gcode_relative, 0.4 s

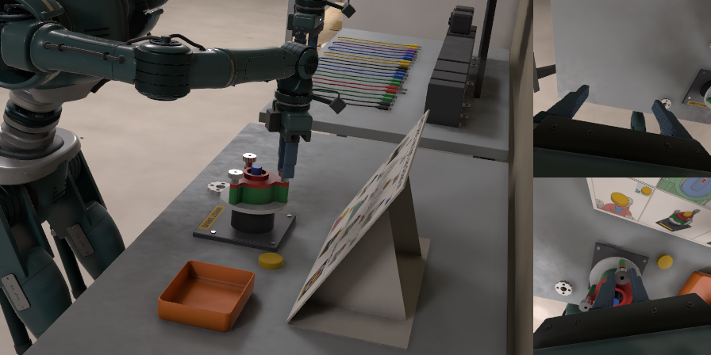R 505 -34 958, -1 0 -100, 50 -86 0, 25. L 440 352 1062, 0 0 -100, 0 -100 0, 110. Base. Camera 841 -1533 1540, -22 90 -37, 96 27 8

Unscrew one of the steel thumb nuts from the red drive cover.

T1 G91 G1 X0.3 Y0.9 Z0.9 A0.0 B-0.1 C13.3 S39.6
